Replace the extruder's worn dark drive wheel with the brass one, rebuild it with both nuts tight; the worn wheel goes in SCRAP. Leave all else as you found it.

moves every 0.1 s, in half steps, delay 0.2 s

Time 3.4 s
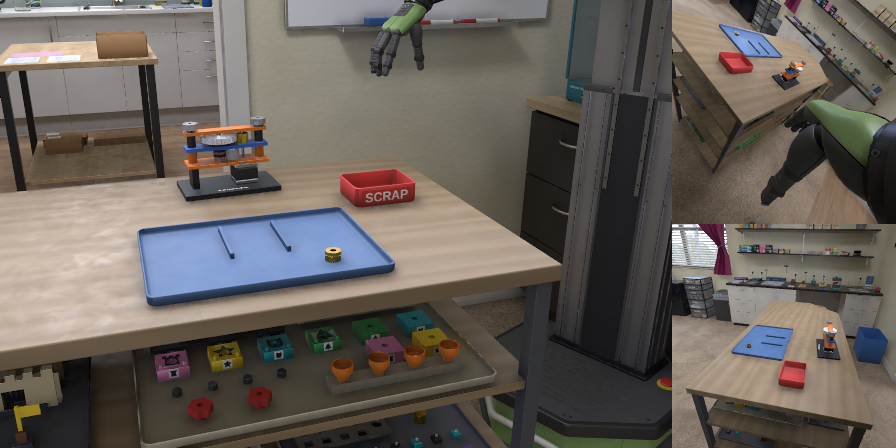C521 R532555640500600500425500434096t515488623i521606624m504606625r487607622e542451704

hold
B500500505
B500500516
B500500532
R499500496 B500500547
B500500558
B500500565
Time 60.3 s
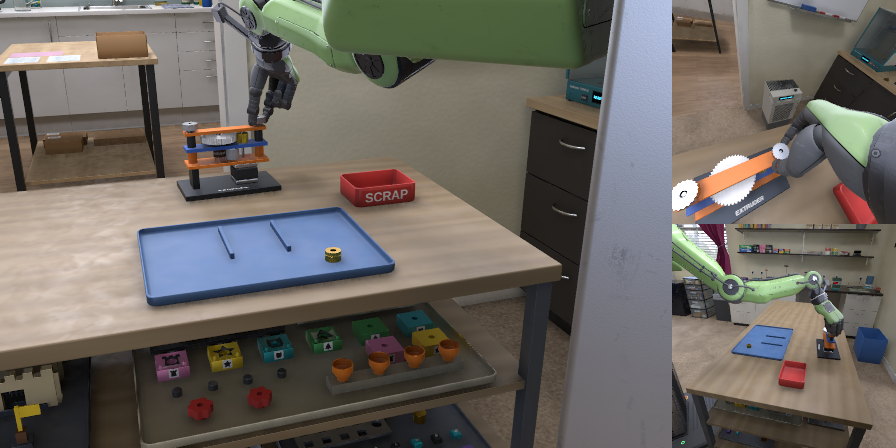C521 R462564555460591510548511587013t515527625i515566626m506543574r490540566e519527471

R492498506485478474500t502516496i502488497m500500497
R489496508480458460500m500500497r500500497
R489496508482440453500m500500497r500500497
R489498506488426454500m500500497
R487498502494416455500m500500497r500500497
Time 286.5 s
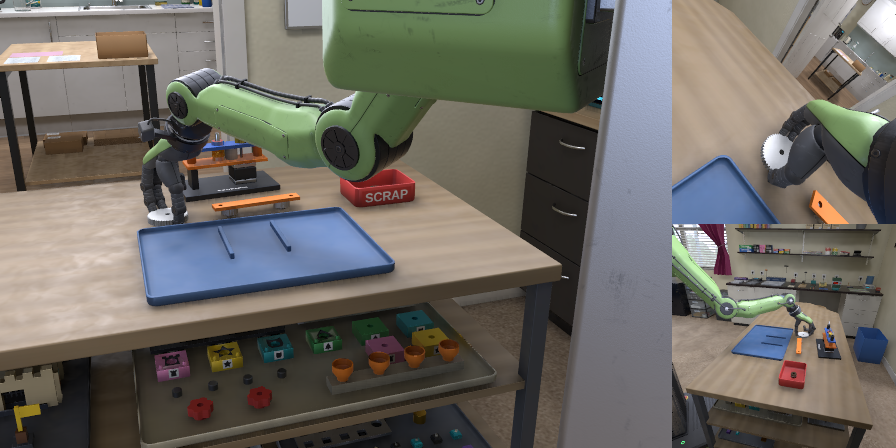C521 R429592510500600500437500577055t515511624i524581625m506581625r490540564e504547448

R500474500
R500454500501502502500r500500497
R500438503500504500500
R503434510500506500500r500501497
R507432520500508500500
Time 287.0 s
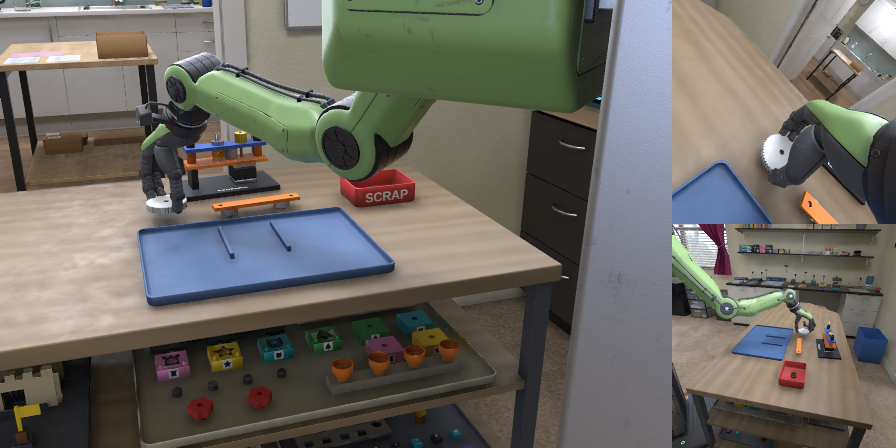C521 R429585510500600500438500578055t515511624i524580625m506581625r490540560e504546449

R516430541500514500500
R524430559500522500500t501512499r500501498
R530434573500524500500
R532444579500524500500
R534462585500524500500
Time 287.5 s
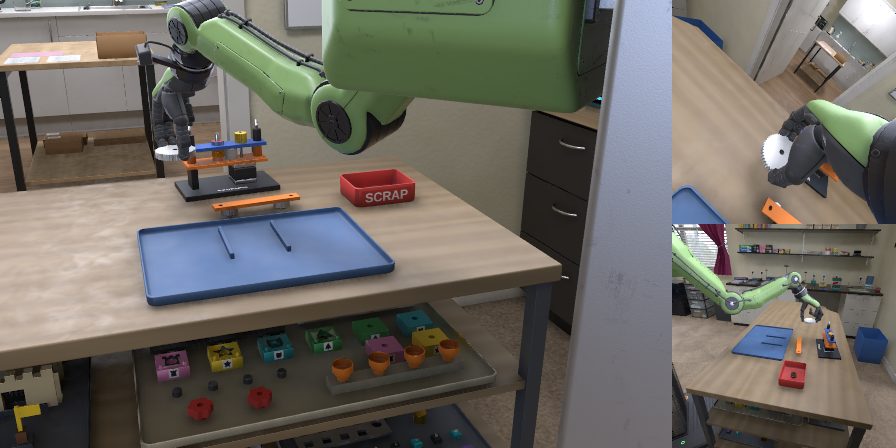C521 R434565523500600500451500587055t515511624i524580625m506581625r490542556e503538459

R537478590500522500500
R536488585502518499500
R533498570502514499500
R521514542
R510526517
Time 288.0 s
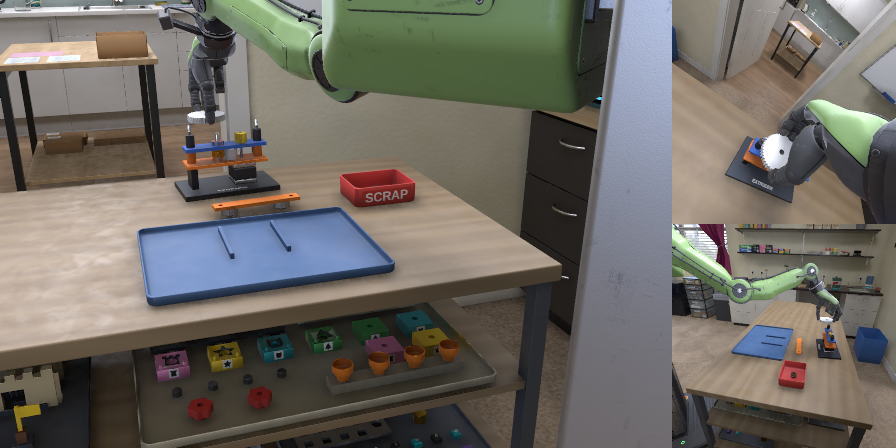C521 R442559543500600500467500594055t515511624i524580625m506581625r490542556e502527469

R502524503500500500500
R500518500
R500512500
R502510499
hold
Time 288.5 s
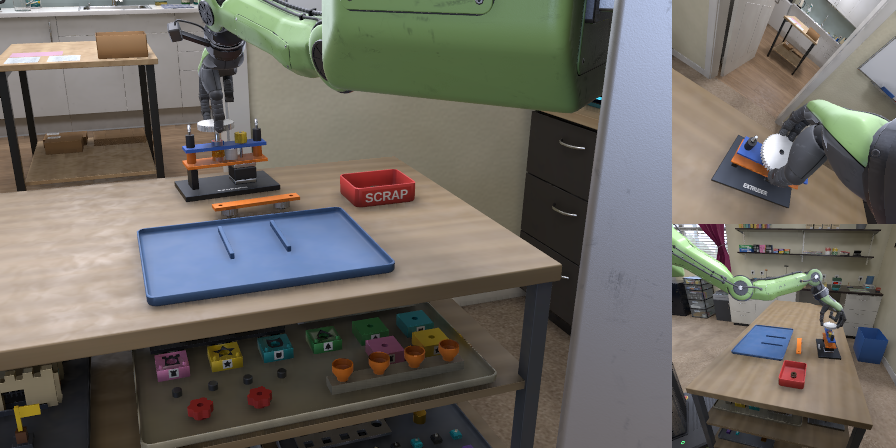C521 R444564547500600500469500595055t515511624i524580625m506581625r490542556e502525471

hold
hold
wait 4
R500502503501500502500
R498504504503498500500
R499506506
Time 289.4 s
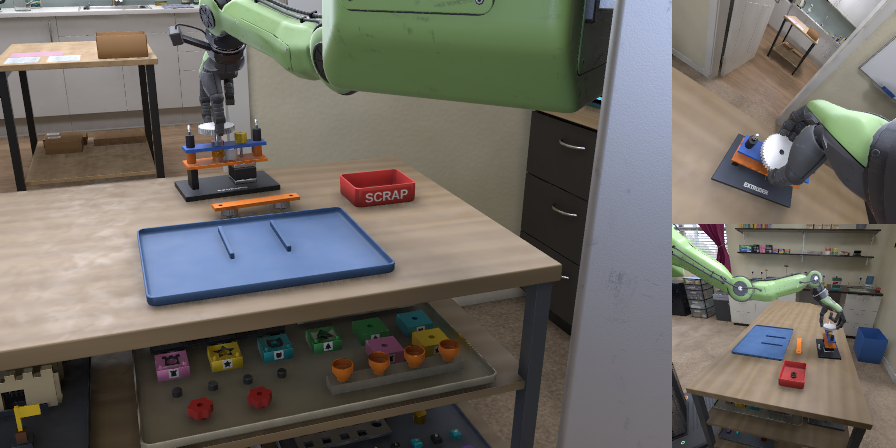C521 R444565548500600500469500595055t515511624i524580625m506581625r490542556e502525471

R499504506501500502500
R500504503
R501504502
R501504502
R500506500
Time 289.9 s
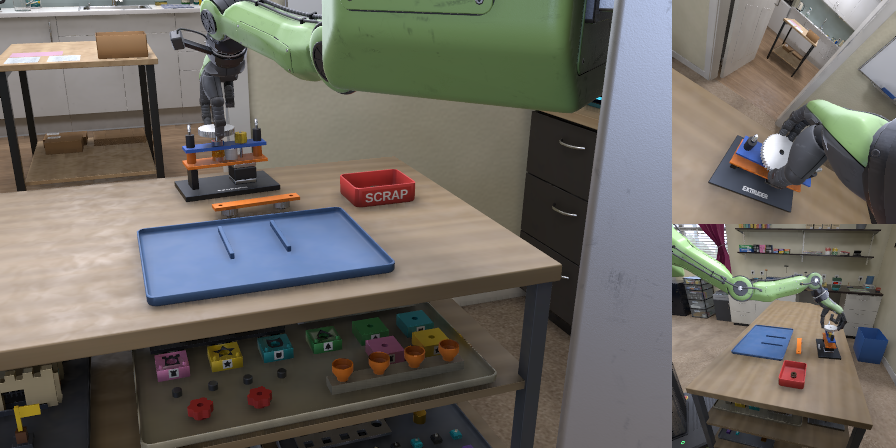C521 R443566549499600501468499595055t515511624i524580625m506580625r490542556e502525471

R500506500
R500506500
hold
hold
hold
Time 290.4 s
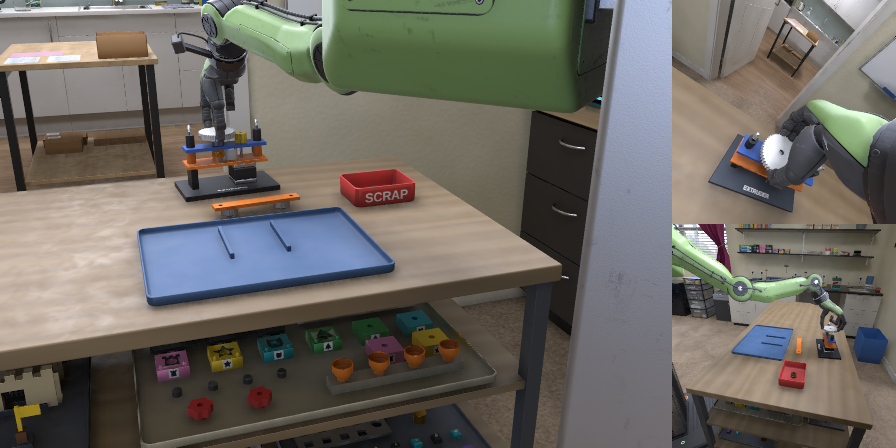C521 R444568549499600501468499595055t515510624i524580626m506580625r490542556e502525471

R500504500499498498500
R500508500t501510500i499496500m500496500r500501500
R500508500t500503500i500499500m500499500
R500506500t500499500i500501500m500501500r500499500
R500504500t500498500i500502500m500502500r500499500
Rt500497500i500503500m500503500
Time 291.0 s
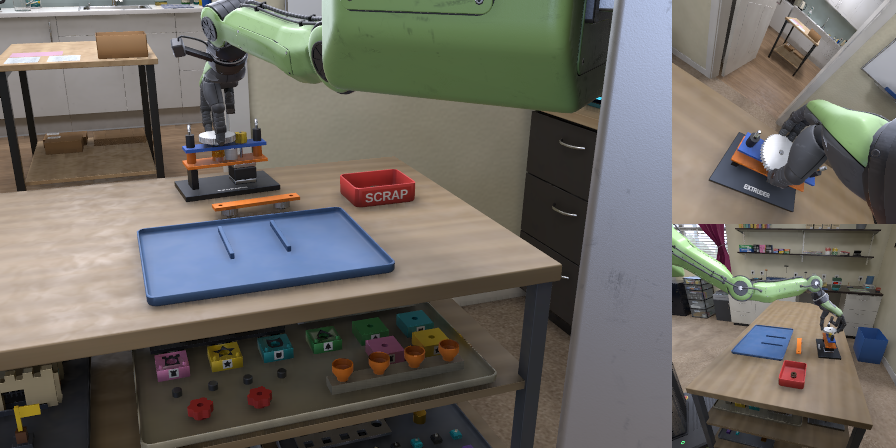C521 R444569549500600501468499595057t515509624i524581626m506581625r490543556e502525471

Rt500496500i500504500m500504500
Rt500497500i500504500m500504500r500500501
Rt500499500i500503500r500499505
Rt500501500r500499507
Rr500498506
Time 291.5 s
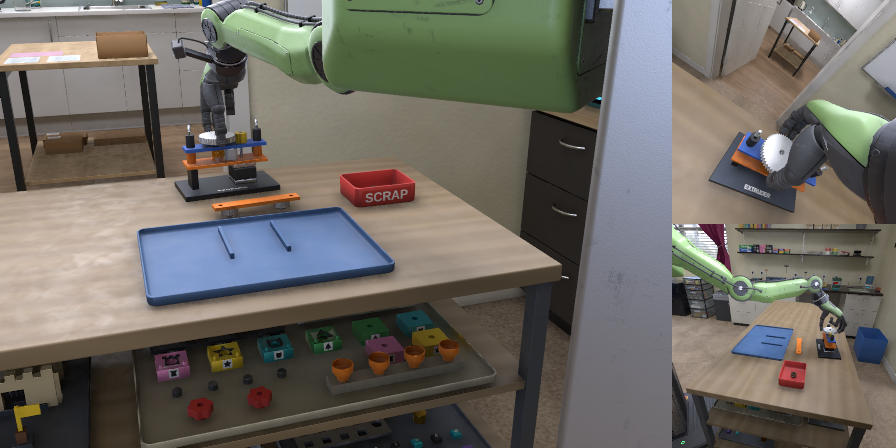C521 R444570549500600501468499595066t515505624i524586626m506586625r490541557e502525471

Ri499500500r500499505
R499498498
R499488498
R500476500r500501501
R500460500
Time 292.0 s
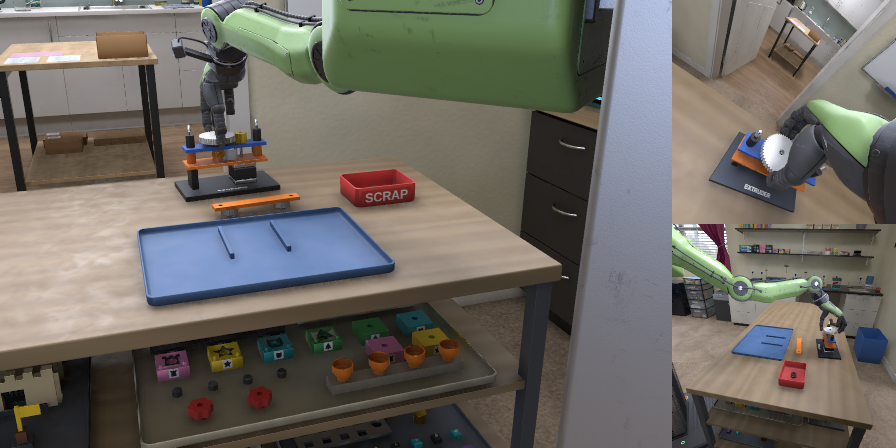C521 R443569548500600501468499595065t515506624i523586626m506586625r490540565e502525471

R502450496500502500500t500504500i500497500m500496500r500500501
R511458484502504499500t500512500i500489500m500488500
R522476469500504497500t500512500i500489500m500488500
R532498453499504496500t500511500i500489500m500489500
R540512443501502494500t500503500m500495500
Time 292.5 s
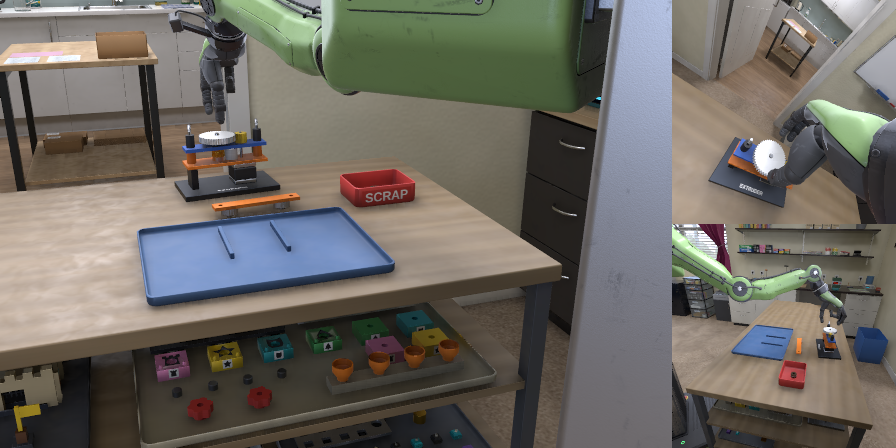C521 R446559545501600501470499595047t515516625i523577626m506576625r490540566e505527470

R542522436501500494500t500503500i500496500
R540526437501500494500t500499500
R537544440501498494500t500504499i500497499m500497499r500500499
R535562444499494496500t500503500i500500499m500499500r499500500
R530562450499494496500t500504500i500498500m500498500
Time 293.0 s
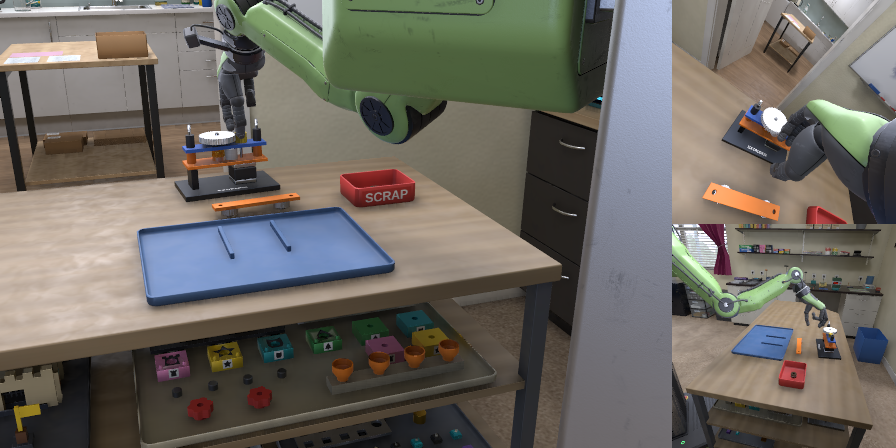C521 R456564530505600503470499595037t515520625i523571626m506571625r490540566e516539465

R526552458500494497500t500501500i500501500m500501500
R517538472500494497500m500501500
R508526487i500501500r501500500
R499514496499498498500
hold
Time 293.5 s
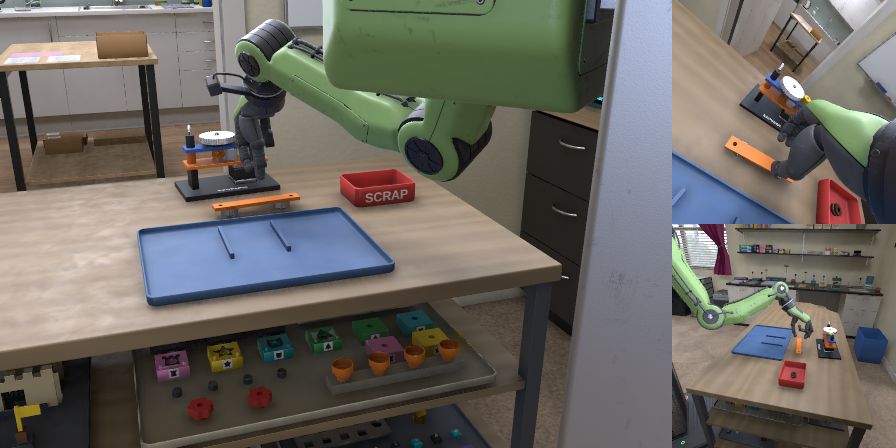C521 R464577520508600504465499594032t516523624i523570625m506571625r489540566e529549457

hold
hold
hold
R499514498501498502500
R496528498501496502500
R498540497500494500500
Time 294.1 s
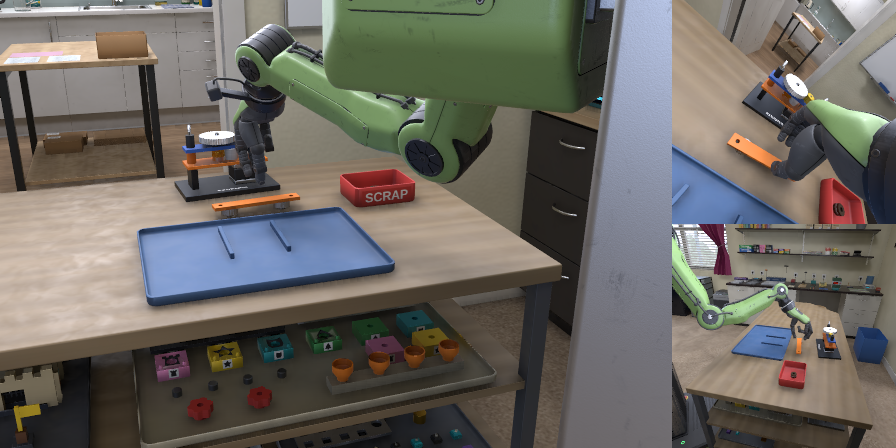C521 R463580519508600504464499593033t516523624i523571625m506571625r490540566e529549455

R499546498500494500500t499503500i500496500m500496500
R500540500500496500500t499504500m500495500
R500524500500496500500t500504500i500496500m500495500
R500510500t500504500i500496500m500495500
Rt500503500i500496500m500495500
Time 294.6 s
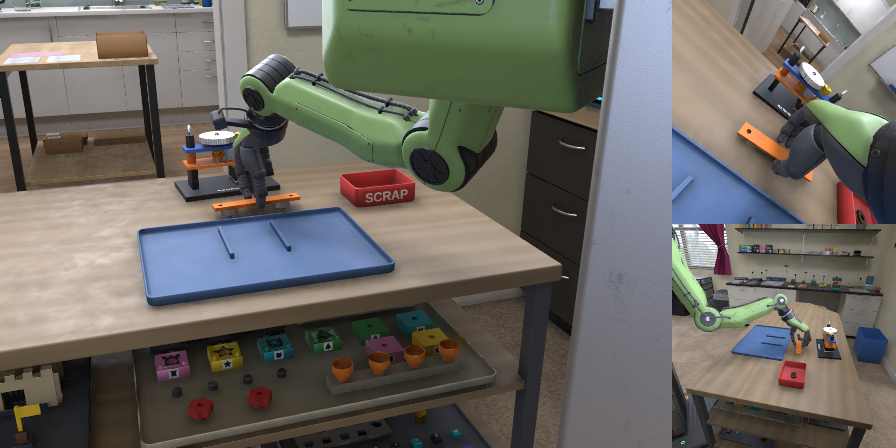C521 R463590519507600504459500591025t515527624i523567625m506566625r490540566e530551453

Rt500503500i500495500m500495500
Rt500499500i500495500m500500499
Rt500501500i500499500m500499500
Rt501506499i500499499m500498499r500500499
Rt501511498i500498499m500495499r500500497
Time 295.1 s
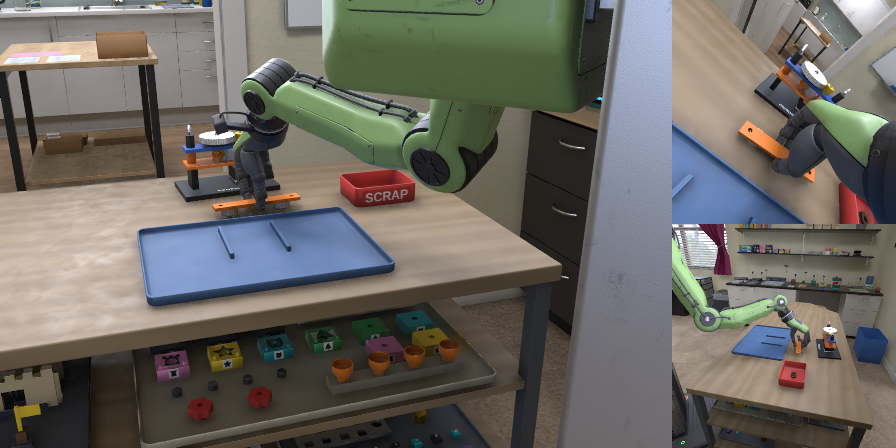C521 R463590519507600504459500591020t515527624i524562626m506563625r490540566e530551453

R500498500t501513497i499496499m500494498
R500488500500502500500t501511497i499495499r500500497
R500472500500504500500t501511497i499493498m499493497r500500497
R499454498500506500500r500500497
R498440501500508500500r500500497
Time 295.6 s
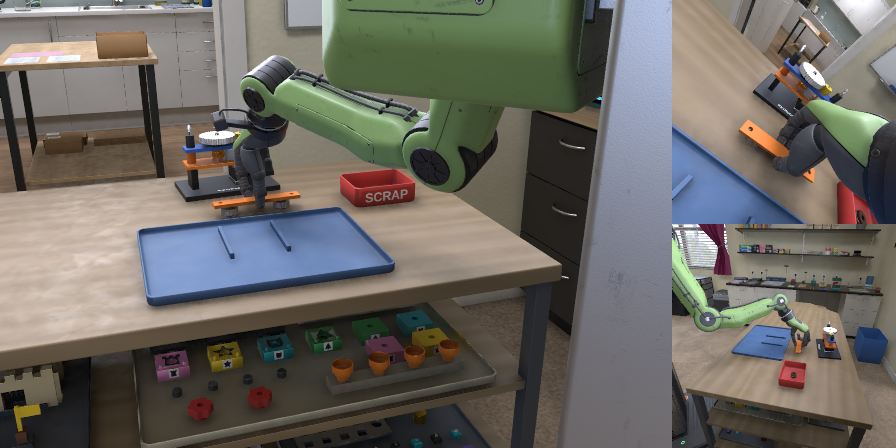C521 R463587519507600504461500592018t515530624i524563625m506562625r490540562e530551454

R490432517500508500500
R480430537500508500500i499494498m500494498r500501497
R471428552
R466428561499502498500
R463444568500500500500i499495499r500501499
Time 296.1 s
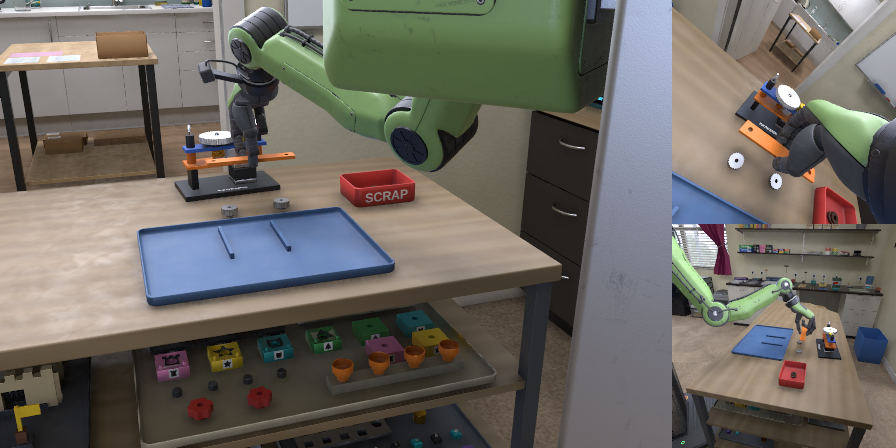C521 R459569526508600503467499594018t515529624i524562625m506562625r490541558e522544461

R462464569500496500500
R463474568502492499500
R465480564503492500500t500512497r499501499
R473494548501494502500
R484506529501494502500
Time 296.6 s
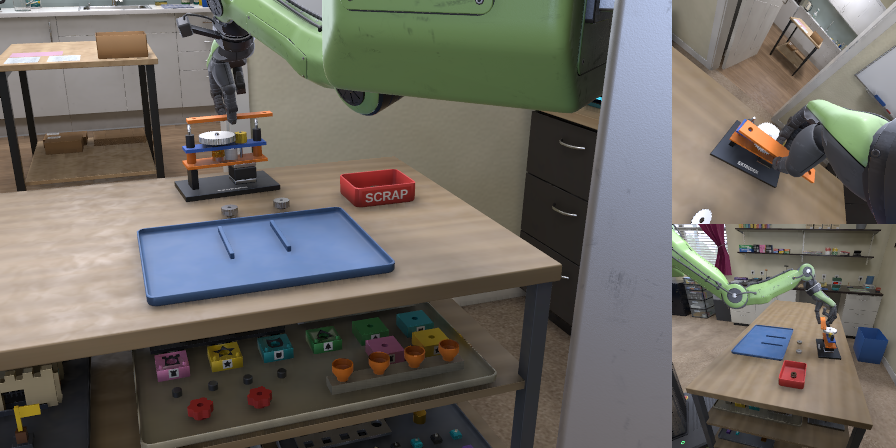C521 R450559543508600503464500593018t515529624i523562626m506562625r490542557e508531469

R492512513503496500500
R498510504502496499500
R500508500
R500506500502498499500
hold
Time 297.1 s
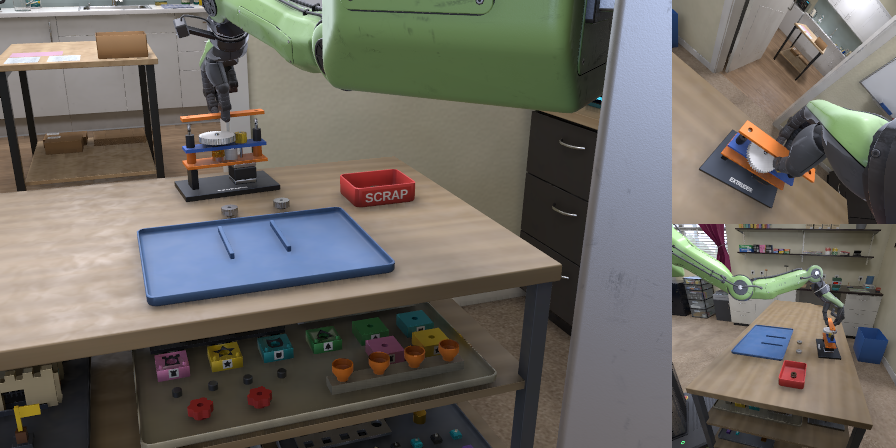C521 R446561549508600504459500591018t515529624i523562626m506562625r489543556e503524472

R500502500
hold
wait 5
R500498500
hold
R498500501
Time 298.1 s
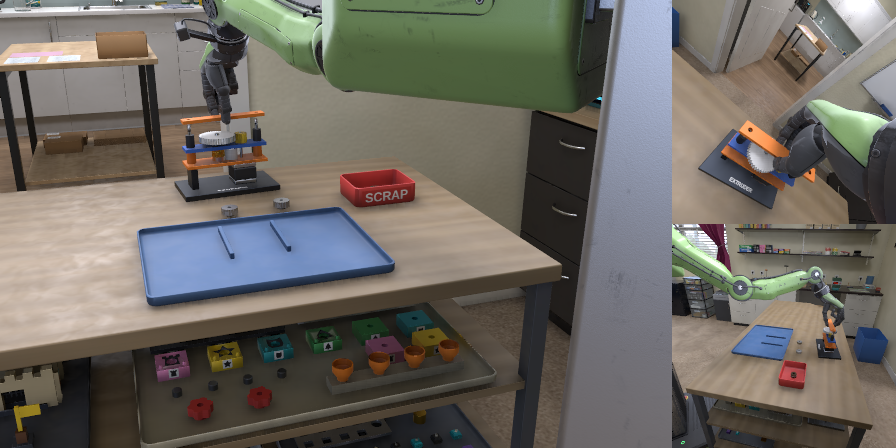C521 R446561549508600504459500591018t515529624i523562626m506562625r489543556e503524472

R498504501500500500500
R497506502
hold
R498504501
R498504501
R498504501500498500500
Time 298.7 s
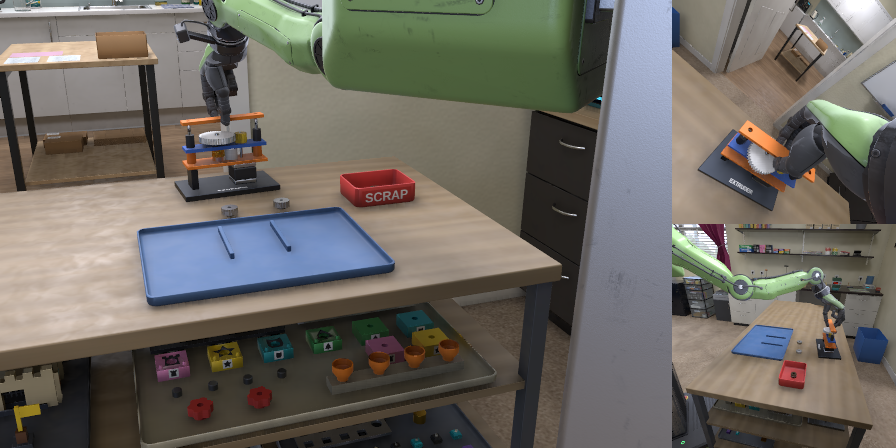C521 R446562549508600504459500591018t515529624i523562626m506562625r489543556e502524472

R500504500
R500504500
R502504499
R502504499
R500504500
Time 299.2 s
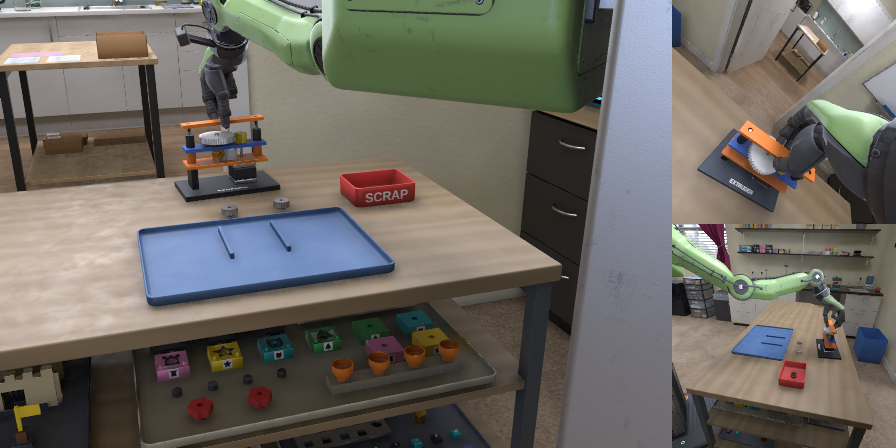C521 R446564550508600504458500591018t515529624i523562626m506562625r489543556e502524472

hold
hold
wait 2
R500502497
R500506500
R500508500
